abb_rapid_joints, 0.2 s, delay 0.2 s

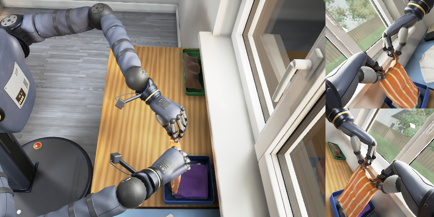R joints 83 60 -70 83 117 -42 -30, 663 -263 1033, 34 39 -86, 65 56 51, 0, tips 15 39 125, 21 51 126, 4 50 125, -12 47 121, -27 49 110. L joints 104 5 -101 74 54 -28 61, 662 -181 1033, 36 -38 -85, -66 54 -52, 0, tips 15 -39 126, 22 -53 126, 4 -50 126, -13 -47 122, -27 -49 109. Torso joints 591. Base. Camera 577 -668 1846, 4 59 -80, 100 0 5
T_ROB_R: MoveAbsJ [82.9,60.0,-69.8,83.0,116.5,-41.8,-29.7], vmax, fine, tool0;
T_ROB_R: g_MoveTo 0.0;
T_ROB_R: Set_thumb [15.0,38.9,125.3];
T_ROB_R: Set_index [21.3,51.3,125.9];
T_ROB_R: Set_middle [3.9,49.6,124.8];
T_ROB_R: Set_ring [-12.2,47.3,121.4];
T_ROB_R: Set_little [-27.1,49.3,109.6];
T_ROB_L: MoveAbsJ [103.8,5.5,-100.9,74.0,53.9,-28.3,61.1], vmax, fine, tool0;
T_ROB_L: g_MoveTo 0.0;
T_ROB_L: Set_thumb [15.4,-39.1,126.1];
T_ROB_L: Set_index [21.9,-53.3,126.5];
T_ROB_L: Set_middle [3.7,-49.5,126.2];
T_ROB_L: Set_ring [-12.8,-46.6,121.9];
T_ROB_L: Set_little [-27.5,-48.9,109.0];
Set_torso [591.1];
Set_base [0.0,0.0,0.0];

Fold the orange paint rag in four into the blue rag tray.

T_ROB_R: MoveAbsJ [81.1,61.1,-69.5,84.7,116.6,-40.1,-30.5], vmax, fine, tool0;
T_ROB_R: Set_thumb [17.1,62.1,116.1];
T_ROB_R: Set_index [19.6,37.1,119.9];
T_ROB_R: Set_middle [4.0,44.5,122.2];
T_ROB_R: Set_ring [-12.2,47.2,121.4];
T_ROB_R: Set_little [-27.0,49.2,109.6];
T_ROB_L: MoveAbsJ [102.6,5.5,-100.9,73.8,53.0,-28.1,61.4], vmax, fine, tool0;
T_ROB_L: Set_thumb [15.6,-52.9,121.8];
T_ROB_L: Set_index [20.6,-44.1,123.8];
T_ROB_L: Set_middle [4.2,-44.6,123.2];
T_ROB_L: Set_ring [-12.8,-46.5,121.8];
T_ROB_L: Set_little [-27.5,-49.1,108.7];
